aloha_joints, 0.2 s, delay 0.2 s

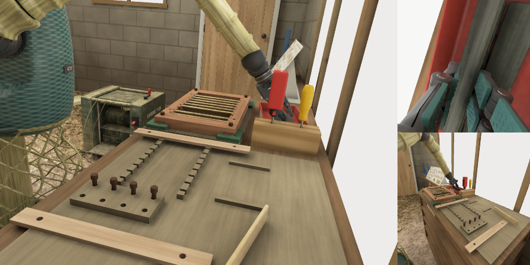R joints 126 -16 14 78 -60 -20 -13, 978 64 45, 61 -5 -79, -79 6 -62, 20. Torso joints 523. Base. Camera 693 -976 344, -3 93 -36, 100 6 7
[2.197, -0.276, 0.249, 1.365, -1.045, -0.354, -0.224, 0.18, 0.523, 0.000, 0.000, 0.000]

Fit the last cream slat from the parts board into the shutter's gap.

[2.310, -0.271, 0.284, 1.488, -1.025, -0.353, -0.208, 0.25, 0.523, 0.000, 0.000, 0.000]
